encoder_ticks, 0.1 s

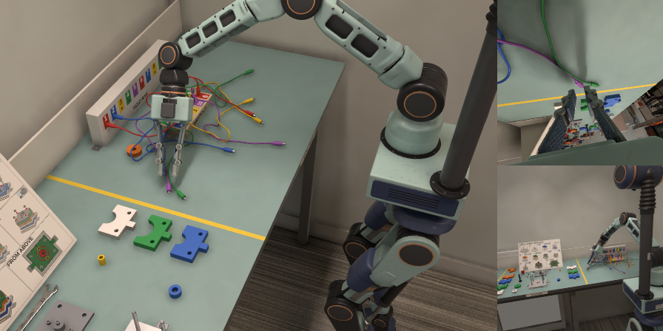R joints -2 51 13 75 32 61 70, 585 266 984, -14 59 -79, -97 -23 0, 22. Torso joints 406. Base. Camera 27 1138 1928, 27 -69 -68, -93 -36 0
2029,2631,2199,2905,2407,2738,2839,22,406,0,0,2048

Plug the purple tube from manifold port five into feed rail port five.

2028,2633,2199,2901,2405,2742,2838,22,406,0,0,2048
